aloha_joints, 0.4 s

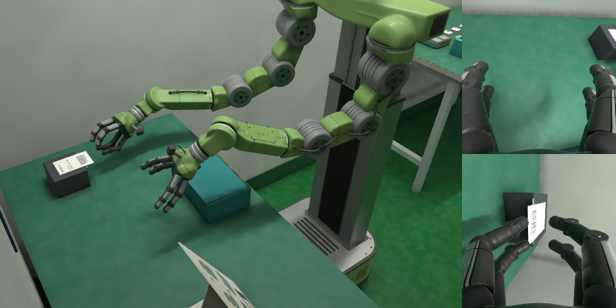R joints 18 18 36 45 57 -45 -36, 810 -320 909, 94 16 -32, 31 5 95, 26, tips 18 -21 147, 18 21 147, -18 21 146, -18 -21 146. L joints -13 16 53 47 25 -73 115, 769 24 958, 76 -25 -60, -20 -97 14, 126, tips 18 75 147, 18 -74 147, -18 -74 146, -18 74 147. Torso joints 620. Base. Camera 1136 931 1830, -45 -65 -62, -83 56 1
[-0.219, 0.274, 0.916, 0.813, 0.440, -1.268, 2.002, 1.00, 0.018, 0.075, 0.147, 0.018, -0.074, 0.147, -0.018, -0.074, 0.146, -0.018, 0.074, 0.147, 0.316, 0.321, 0.629, 0.777, 0.988, -0.781, -0.624, 0.20, 0.018, -0.021, 0.147, 0.018, 0.021, 0.147, -0.018, 0.021, 0.146, -0.018, -0.021, 0.146, 0.620, 0.000, 0.000, 0.000]

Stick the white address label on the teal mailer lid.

[-0.219, 0.274, 0.916, 0.813, 0.440, -1.267, 2.002, 1.00, 0.018, 0.074, 0.147, 0.018, -0.074, 0.147, -0.018, -0.074, 0.146, -0.018, 0.074, 0.147, 0.319, 0.569, 0.090, 0.826, 1.773, -0.551, -1.526, 0.21, 0.018, -0.021, 0.147, 0.018, 0.021, 0.146, -0.018, 0.021, 0.146, -0.018, -0.021, 0.146, 0.620, 0.000, 0.000, 0.000]
